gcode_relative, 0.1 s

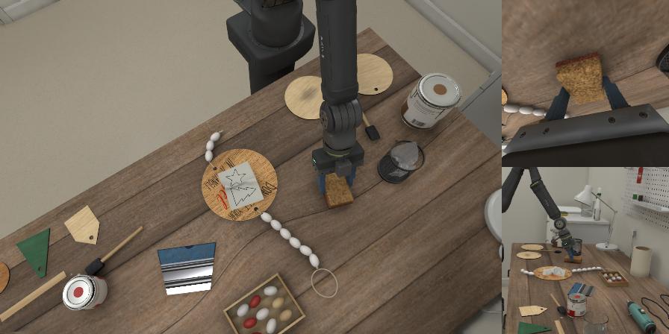R 519 -157 26, 37 -12 -92, 32 95 0, 63. Camera 637 -449 811, -33 16 -93, 54 84 -5

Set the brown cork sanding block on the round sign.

G91 G1 X-0.9 Y-1.7 Z11.9 A0.0 B0.0 C0.0 S52.7
